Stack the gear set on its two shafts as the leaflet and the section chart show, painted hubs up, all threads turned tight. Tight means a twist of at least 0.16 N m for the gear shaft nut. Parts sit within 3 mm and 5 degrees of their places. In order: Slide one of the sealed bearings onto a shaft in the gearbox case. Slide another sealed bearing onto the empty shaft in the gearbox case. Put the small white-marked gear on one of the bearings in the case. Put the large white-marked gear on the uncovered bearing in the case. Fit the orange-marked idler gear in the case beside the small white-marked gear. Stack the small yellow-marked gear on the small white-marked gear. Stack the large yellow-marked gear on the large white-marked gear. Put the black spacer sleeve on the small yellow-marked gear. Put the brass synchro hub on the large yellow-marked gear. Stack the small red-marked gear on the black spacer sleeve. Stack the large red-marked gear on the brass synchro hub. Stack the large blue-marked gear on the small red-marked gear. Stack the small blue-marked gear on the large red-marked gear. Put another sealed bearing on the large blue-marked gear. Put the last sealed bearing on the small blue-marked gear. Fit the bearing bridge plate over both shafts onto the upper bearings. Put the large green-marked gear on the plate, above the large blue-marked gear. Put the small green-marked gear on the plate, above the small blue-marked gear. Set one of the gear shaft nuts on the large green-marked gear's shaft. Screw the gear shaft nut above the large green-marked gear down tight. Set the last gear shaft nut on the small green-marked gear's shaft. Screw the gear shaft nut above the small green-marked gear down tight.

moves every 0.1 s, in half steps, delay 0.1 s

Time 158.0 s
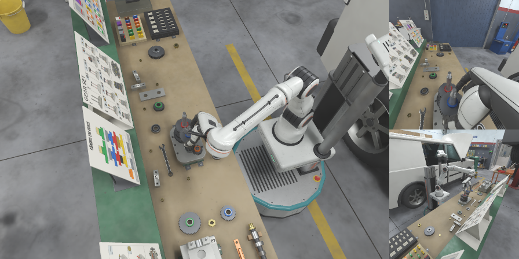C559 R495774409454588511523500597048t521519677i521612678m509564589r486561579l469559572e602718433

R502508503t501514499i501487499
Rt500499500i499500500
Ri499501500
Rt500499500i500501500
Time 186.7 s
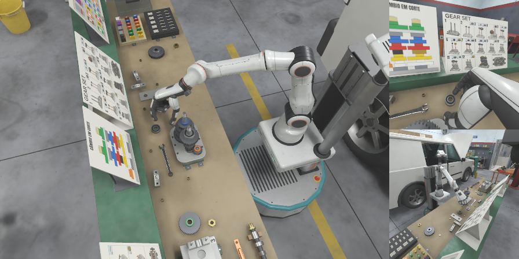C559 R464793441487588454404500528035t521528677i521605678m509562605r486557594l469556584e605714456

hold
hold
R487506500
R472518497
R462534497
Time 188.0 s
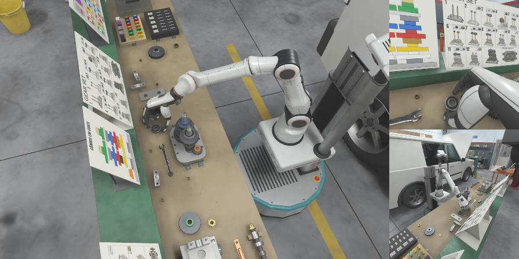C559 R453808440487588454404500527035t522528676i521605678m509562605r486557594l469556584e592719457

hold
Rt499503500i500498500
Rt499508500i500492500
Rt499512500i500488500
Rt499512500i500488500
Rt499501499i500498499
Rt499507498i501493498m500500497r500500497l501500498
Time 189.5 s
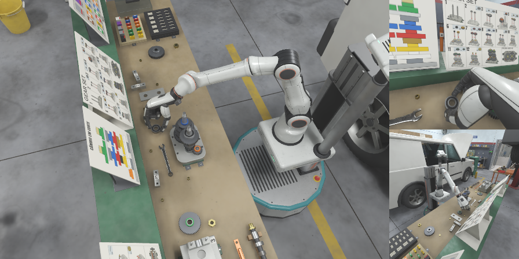C559 R453808440487588454404500527023t522535676i522596678m509562595r486558585l470558577e592719457

R506422501t502517496m500501496r499501496l500501497
R512402499500502500500
R519396495m500502498r500502498l500501498
R530398489
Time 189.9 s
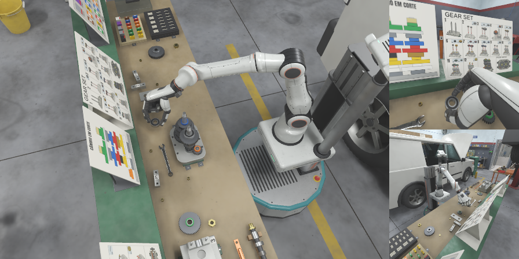C559 R454792439486588454404500528023t521535676i522596678m509563590r486558581l469559573e598717456

R542402485502500499500
R550404483502502499500
R556406481
R562414479
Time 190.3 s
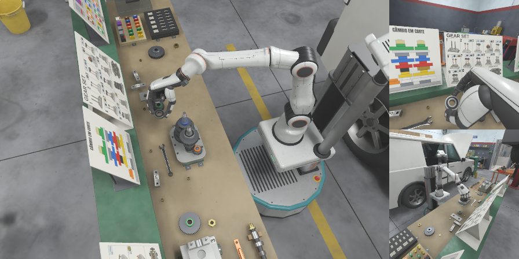C559 R462770436485588455405499530024t521535676i522597678m509564589r486560580l469560572e609714455

R567418478499500498500t503516497r499501499
R573428476
R574444475502500499500
R568468477
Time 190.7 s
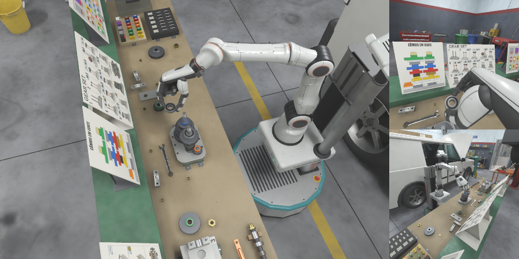C559 R477752431484588455405499531024t522535676i522596678m509564589r485560579l469560572e622712454

R561488480
R540506486
R522514493
hold
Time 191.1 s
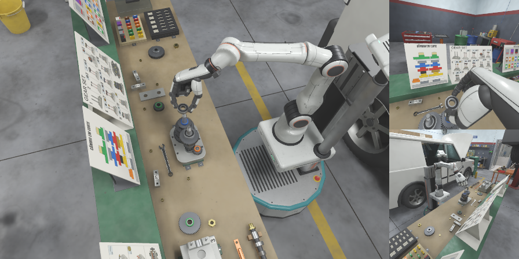C559 R489749427484588456405498532024t522535676i522596678m509564589r485561579l469560572e634712455

hold
R501498502499500498500
hold
hold
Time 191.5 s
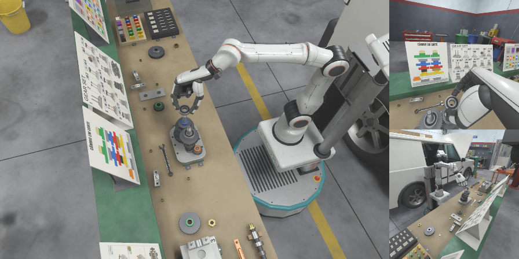C559 R490750427485588456405500531024t522535676i522596678m509564589r485561579l469560572e635712455

R500508500
R498516501
R498518501
R498516501
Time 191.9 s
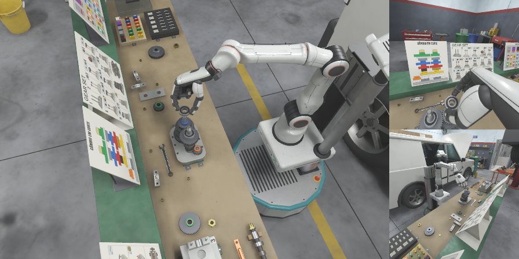C559 R490752427485588455405500531024t522535676i522596678m509564589r485561579l469560572e635712455

R501520502
R503522500
R501520502
R501520502t503516496r500501500
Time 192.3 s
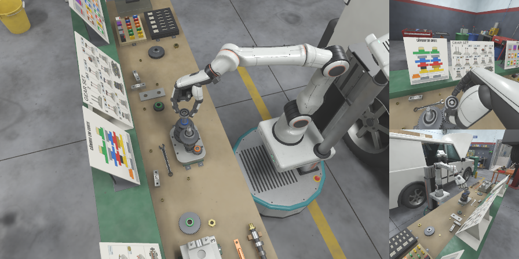C559 R490757427485588455405500531024t522535676i522596678m509564589r485561579l469560572e635712455

R501528502
R501538502
R500540500
R500534500
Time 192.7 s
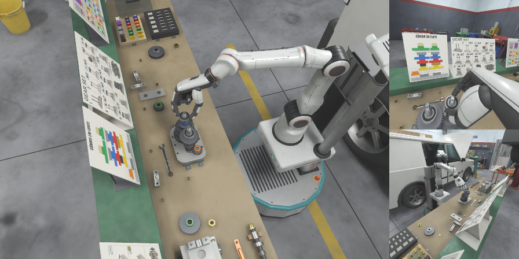C559 R490764427485588455405500531024t524535676i522597678m509564589r486561579l469560572e635712455

R503524500
R503516500t501512498i501489498
Rt500504499i500496499
R500502500t500499500i500501500
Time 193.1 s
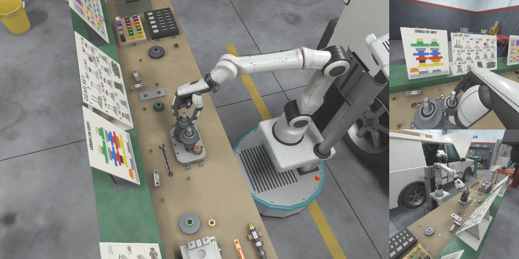C559 R490769427485588455405500531024t524535676i522597678m509564589r486561579l469560572e635712455

Rt500498500
Rt500498500i500502500
Rt500498500i500502500
Rt500496500i500505500m500499502r500499502l500499502
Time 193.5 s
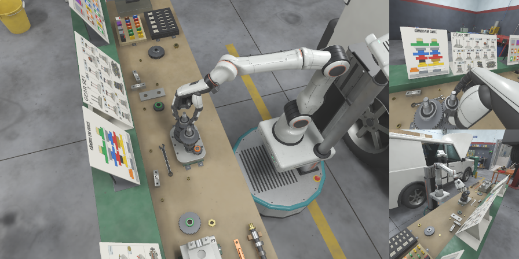C559 R489770427485588455405500531028t523533676i522599678m509564589r486561579l469560572e635712455

Rt499496500m500499508
Rm500497511r500497508l501497507
Rt499499500m499498510r500498505l502496506
Rt499499500i500501500m499500508r500496506l501498507
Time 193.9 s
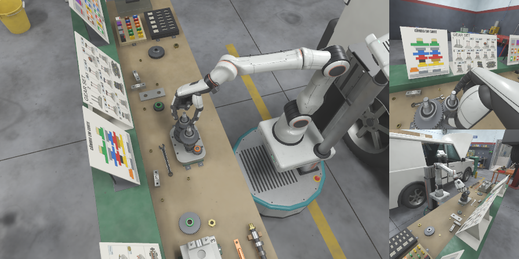C559 R489770427485588455405500531032t523529676i522604678m509561599r486558585l469557577e635712455

Rr500498505l500500504
Rr500498504l500501504
Rt499500500m500500502r500500503
Rm500500501r500501502l501500502
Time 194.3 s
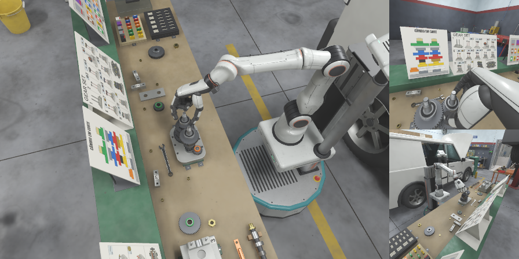C559 R489770427485588455405500531034t522528676i522605678m509562605r486556591l469556583e635712455

R501496502r500501502l501499501
R502482506r500501502l501499501
R506466513
R509452534502496499500
R506452553503492498500
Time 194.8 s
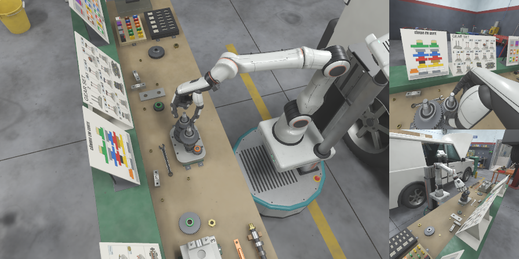C559 R490766428485588455405500532034t521528676i522605678m509562605r486557593l470555585e636712455

R487476574504486499500
R465508588506482498500t500502500i500498500
R449530591509478498500t500503500
R446536586510476500500t500508499i500492499m500500497r500501497l500500497
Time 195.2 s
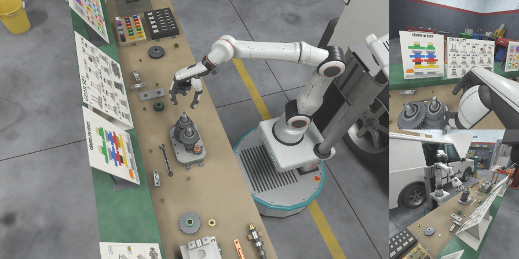C559 R488761443490590457402500522033t521529676i522605678m509562605r486557594l470555585e630712454

R446540583512474499500t500501500i500499500m500500501r500501500l501500500
R445540582512474499500t500506499i500493499m500500499r500500499l500500499
R445542576511474501500t500497501i499502501m500500502r500500502l500500502
R444544577510474503500l500500501
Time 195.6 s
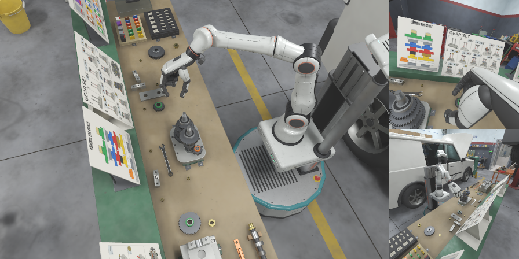C559 R476770462500593464400501502027t521533676i522601678m509561604r486557593l470555584e609714460

R445546576510476503500
R447546578510478503500
R450544572508480504500
R454542567508484504500
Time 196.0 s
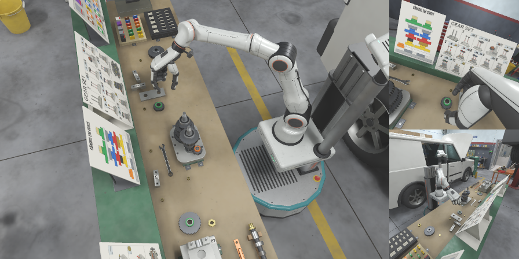C559 R464780480506596472402501482030t521531677i521603678m509561605r486557594l470555585e588722470

R464538554505490503500
R472532542502494503500
R484524528
R490518516
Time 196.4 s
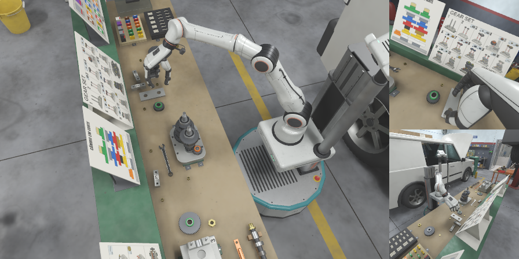C559 R456790493507597476404500472030t521531677i521603679m509561605r486557594l470555585e575733478

R497508505
hold
hold
hold
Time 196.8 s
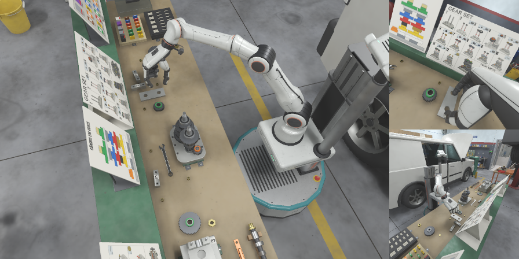C559 R454792496507597476404500473030t521531677i521603679m509561605r486557594l470555585e574735480

hold
hold
hold
R503498498
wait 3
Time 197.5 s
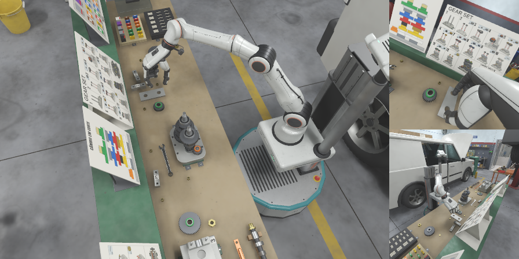C559 R454792495506597476404500473030t521531677i521603679m509561605r486557594l470555585e574734479

R492504496
R481514492
R473526491
R468532492500498500500
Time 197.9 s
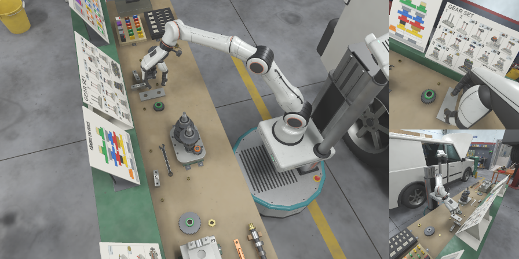C559 R451795494507597476404500473030t521531677i521603679m509561605r486557594l470555585e572736480

R471536492
R482534494
R492526496
R496520498
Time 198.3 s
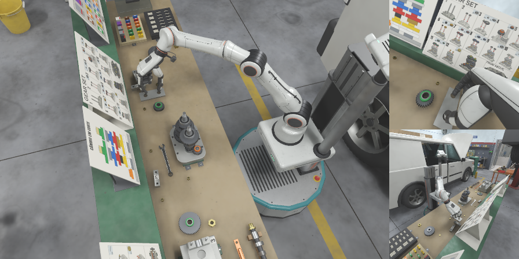C559 R445803493507597476404501472030t521531677i521603679m509561605r486557594l470555585e566742481

R500516497
R502514499
R503510500
R503510500
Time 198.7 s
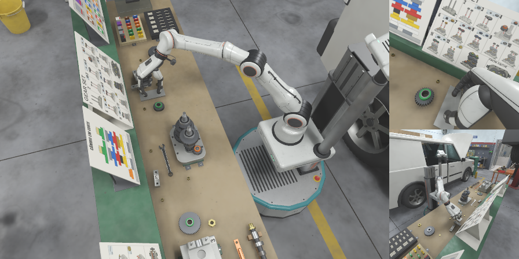C559 R445807493507597476404500472030t521531677i521603679m509561605r486557594l470555585e566743481

R502506499
R502502499
R504498505
R506498511t500499500
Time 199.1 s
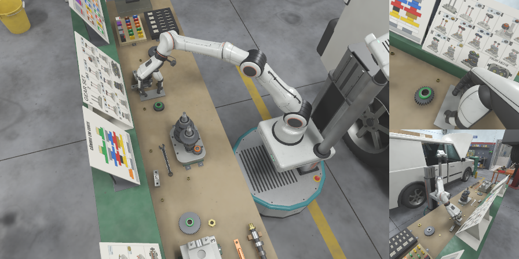C559 R445808493507597476404500472029t521531677i521603679m509561605r486557594l470555585e566743481

R506498518
R507498522
R508498519
R507498515
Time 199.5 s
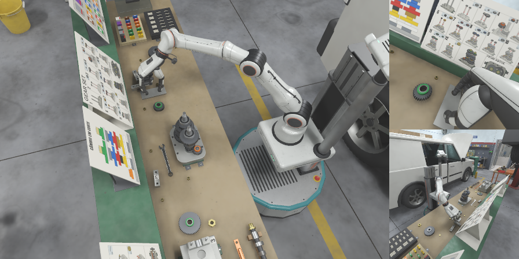C559 R446808497507597477404500472030t522531677i521603679m509561605r486557594l470555585e566743482

hold
R501496502
R502484499t499498500
R502470499t499499500
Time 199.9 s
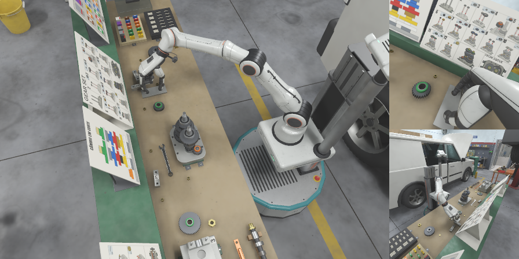C559 R446808499507597476404500472030t521531677i521603679m509561605r486557594l470555585e566744483

R502454499
R503448498t500501500
R503464498
R502488499
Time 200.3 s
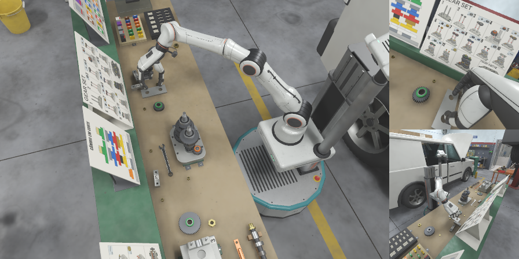C559 R446798499506597477404500472031t521530677i521603679m509561605r486557594l470555585e566744483

hold
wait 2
Rt500495501i499507501
Rt500481503i500517502
Rt501472502i500534500
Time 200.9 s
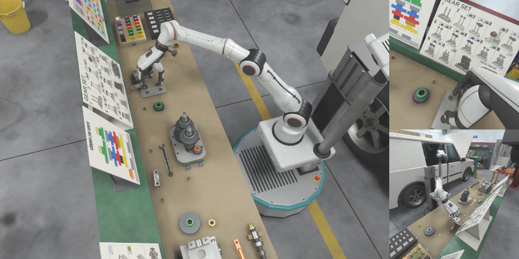C559 R446798499507597476404500472032t521530677i521604679m509561605r486557594l470555585e566744483

Rt501462498i501534498
Rt501472496
Rt500483496i501512497
Ri500505498
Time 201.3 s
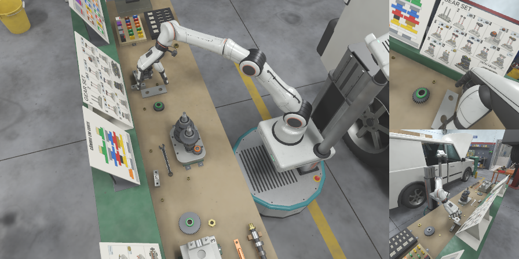C559 R446798499507597476404500472091t522490677i522643678m509561605r486557594l470555585e566744483

hold
hold
hold
hold
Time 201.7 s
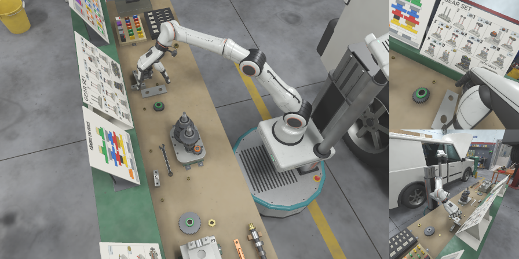C559 R446798499507597476404500472096t522485675i522643678m509561605r486557594l470555585e566744483

R501494492503508500500t500512502i500497500
R502490486503520500500t500517502i500491500
R502488483504528502500t500516501i500492499
R503490488507534502500t500511500i500494499
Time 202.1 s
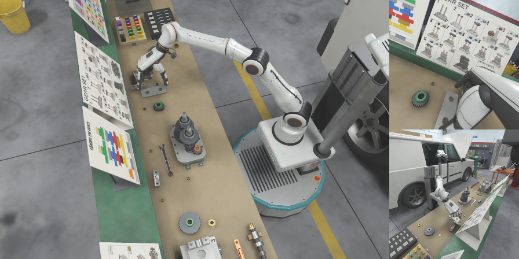C559 R446798497505597477402500482079t522498677i522635680m509561605r486557594l470555585e568740481

R503492488508536501500t499511500i499493499
R501492489508536501500t500512500i500489500
R503492490507536502500t500511500i500489500
R503492490507536499500t500509500i500488500
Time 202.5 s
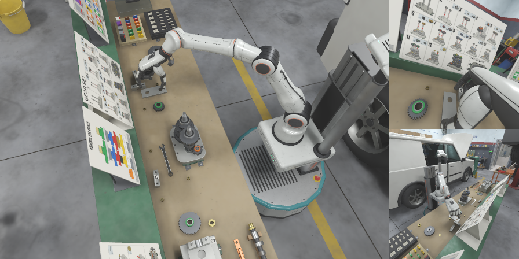C559 R446797495499598481400500509059t521512677i521624678m509561605r486557594l470555585e576731474

R503492490507536499500t500508496i500488495
R501494489507536499500t500509490i500489490
R501494489509536498500t501504497i500497501
R501494492509536498500t500505503i500495504m500500497r500500497l500500497
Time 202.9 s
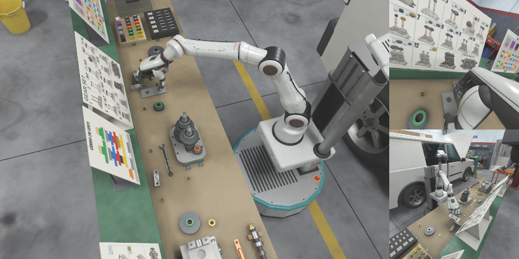C559 R446796493495599486407500536039t522525671i522608671m509561605r486557594l470555585e581726468

R501494492508536497500t500495506i500498495m500501500r499500500l501500500
R501494492508534497500t499499499m500500501r500500501l500500501
R500496490508534497500t500501491m500500502
R500496490506536495500
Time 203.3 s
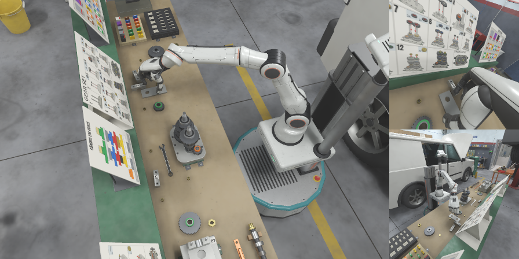C559 R445795492494599492420500560040t521523674i522606668m509562605r486557594l470555585e581725463

R498496491506536495500t500501494
R498494491506536495500t497500498
R500496490505536493500t500500499
R500498490503536495500
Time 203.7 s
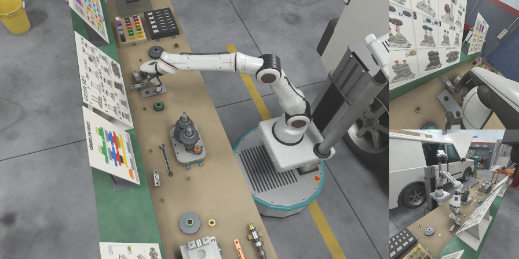C559 R445794490495600496439500580037t520526666i521607667m509562605r486557594l469555585e576728459

R499498488503536495500
R499500488504536492500
R499504488504532492500
R498510491502526493500
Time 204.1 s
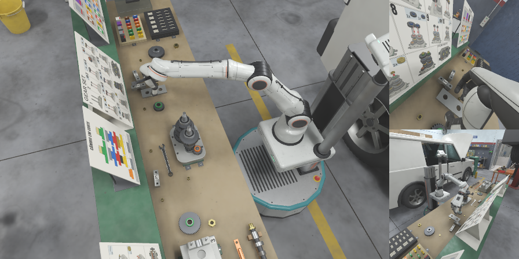C559 R444795488498600499463500593037t522526666i521607667m509562605r486557594l469555585e567735456

R501506494500514497500
hold
hold
hold
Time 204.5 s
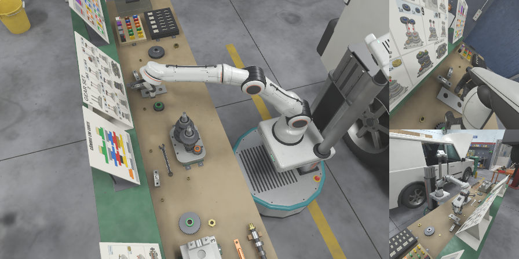C559 R444796487499600500472500596037t522526666i521607667m509562605r486557594l469555585e562741455

hold
hold
hold
R501498502
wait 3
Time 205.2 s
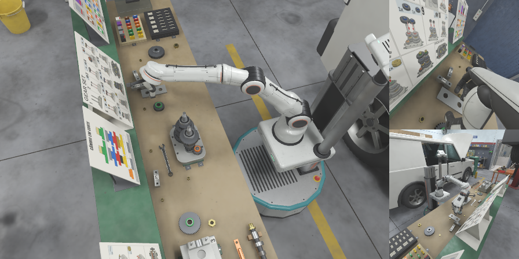C559 R444796487500600500472500596037t522526666i521607667m509562605r486557594l469555585e562741455

R504506518
R506518533
R506530543
R505536542500498500500
